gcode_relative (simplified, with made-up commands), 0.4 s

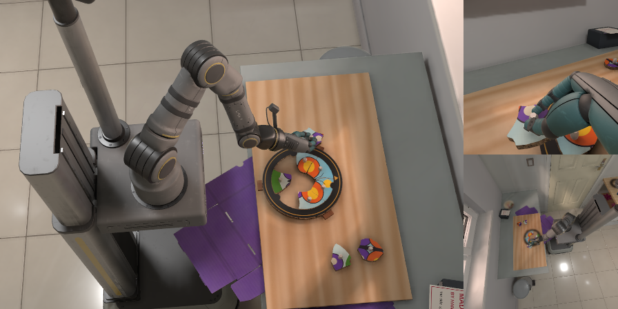R 484 144 844, 54 54 -65, 71 -71 0, 3, tips 13 28 105, 13 49 106, 5 37 59. Base. Camera 247 -712 2503, 0 44 -90, 100 -7 -3

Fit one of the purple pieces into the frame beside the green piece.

G91 G1 X-24.2 Y-18.3 Z-0.1 A0.0 B0.0 C-16.4 S0.0
